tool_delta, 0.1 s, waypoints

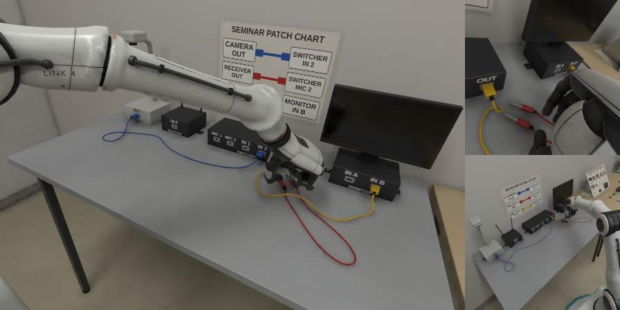R 179 426 584, -4 98 20, 98 0 18, 15, tips 24 41 154, 25 93 156, 9 62 105, -14 57 94, -30 56 84. Base. Camera 467, 3 51 86, 100 -6 0

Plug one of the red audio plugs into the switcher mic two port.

R502499501500500500501t500501500i499500500m500500499r500500500l500500500 B500500500
